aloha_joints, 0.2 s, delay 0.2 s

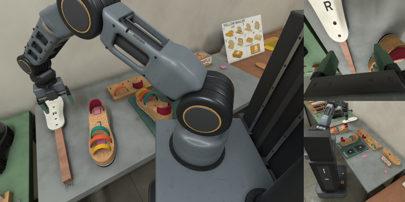R joints 22 48 77 1 56 36, 570 -204 129, -1 2 -100, -86 -52 0, 84. Torso joints 588. Base. Camera 164 278 555, 5 -75 -66, -100 -2 -5
[0.385, 0.845, 1.345, 0.015, 0.969, 0.634, 0.90, 0.588, 0.000, 0.000, 0.000]

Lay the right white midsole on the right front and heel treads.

[0.372, 1.167, 0.902, 0.009, 1.074, 0.657, 0.95, 0.588, 0.000, 0.000, 0.000]
